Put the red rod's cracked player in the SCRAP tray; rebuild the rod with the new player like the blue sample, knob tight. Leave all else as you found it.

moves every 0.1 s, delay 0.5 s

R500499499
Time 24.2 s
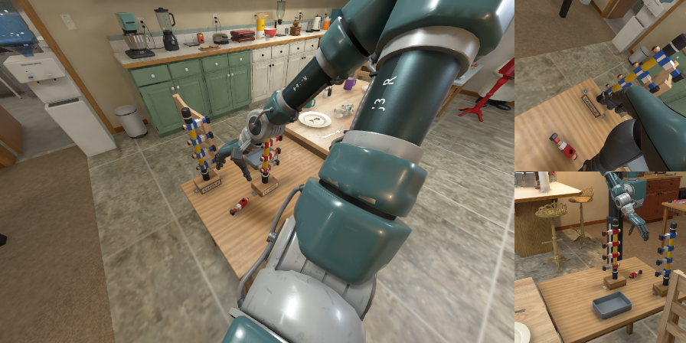C545 R481600350500600501412499548096t515488623i521606624m504606625r487607622l472604602e548490311 E438545

hold
Ri501500500r500489501l500498501
R500500498i502500500m501500500r500458494l502476507
Rm502500500r502436467l506446496
Rm502500500r503448447l507438468
Ri501500500r502476454l504461454
Rr501496475l502487462
Rr500500493l500501484
Rl501500495
Rr500500498 B495500494
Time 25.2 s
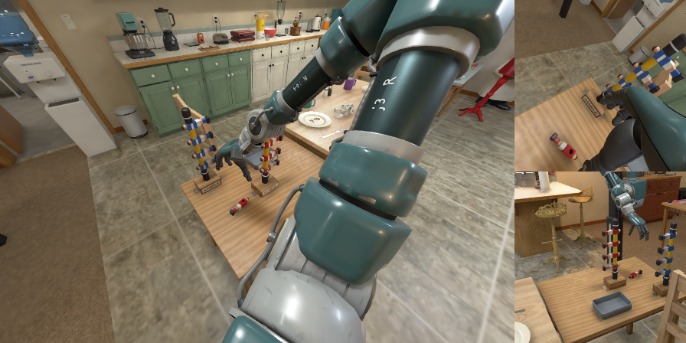C545 R481600350500600500412499548096t515488623i523605624m505606625r488552604l476565606e548490311 E438545

Rl500500498 B483500479
B467500460
Rl500500499 B457500447
B456500446
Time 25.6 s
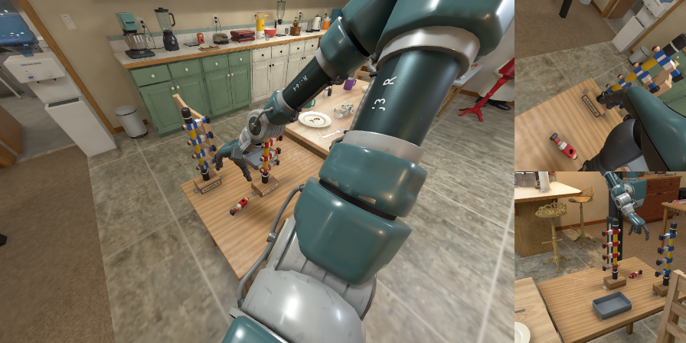C545 R481600350500600500412499548096t515488623i524605624m506606625r490540568l478539562e548490311 E438545

B466500458
B483500479
B498497493
B506491491
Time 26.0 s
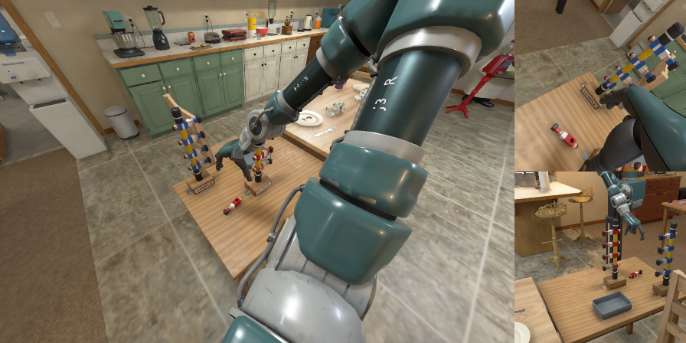C546 R482600350500600500412500548096t515488623i524605624m506606625r490540566l478539560e555490307 E439545

B508482479
B508473466
B507466457
B508460450
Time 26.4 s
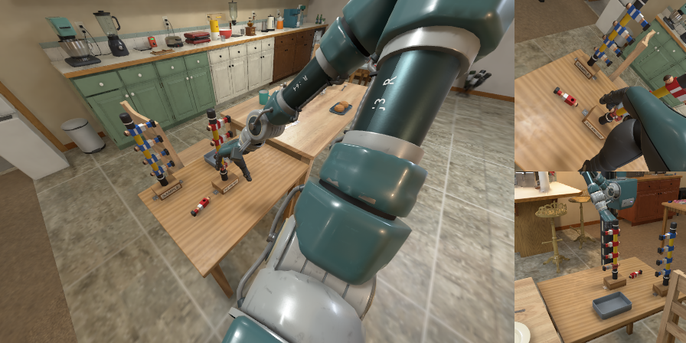C545 R479599351499600501412499547096t515488623i524605624m506606625r490540566l478539560e545490312 E438545

B509455444
B510451440
B511450437
B511450436
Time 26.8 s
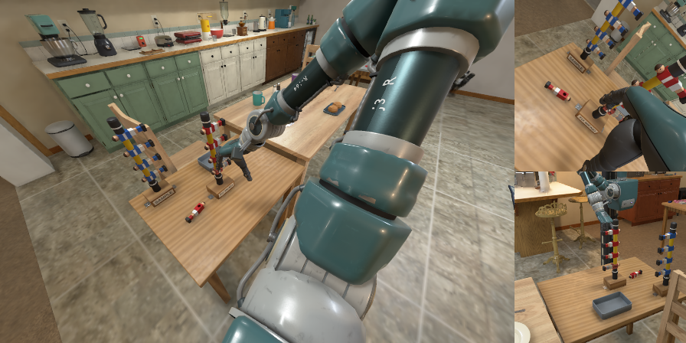C545 R481600351500600501412500548096t515488623i524605624m506606625r490540566l478539560e551490313 E439545

B511451437
B510453441
B510457446
B509462453
